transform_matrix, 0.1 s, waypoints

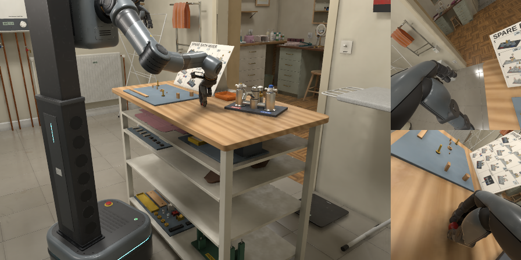R 429 -361 875, -2 0 -100, 65 76 -1, 10, tips 17 31 124, 25 59 125, 6 57 124, -14 43 56. L 644 268 1217, 0 0 -100, -98 -19 0, 96, tips 17 13 122, 29 -106 123, 6 -107 125, -18 -107 121. Base. Camera -808 -1313 1288, 73 60 -34, 63 -78 -1
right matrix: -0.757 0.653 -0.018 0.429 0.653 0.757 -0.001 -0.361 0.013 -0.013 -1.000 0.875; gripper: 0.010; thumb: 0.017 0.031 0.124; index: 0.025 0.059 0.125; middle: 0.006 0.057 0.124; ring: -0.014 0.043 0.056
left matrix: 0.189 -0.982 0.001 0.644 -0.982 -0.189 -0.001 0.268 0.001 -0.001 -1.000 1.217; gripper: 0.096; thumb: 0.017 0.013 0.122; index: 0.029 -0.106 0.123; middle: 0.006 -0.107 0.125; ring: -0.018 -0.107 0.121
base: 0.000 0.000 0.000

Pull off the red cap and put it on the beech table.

right matrix: -0.758 0.653 -0.015 0.429 0.653 0.758 -0.002 -0.360 0.010 -0.012 -1.000 0.865; gripper: 0.000; thumb: 0.019 0.048 0.119; index: 0.024 0.049 0.121; middle: 0.006 0.051 0.121; ring: -0.013 0.043 0.056
left matrix: 0.177 -0.984 0.000 0.644 -0.984 -0.177 -0.001 0.267 0.001 0.000 -1.000 1.216
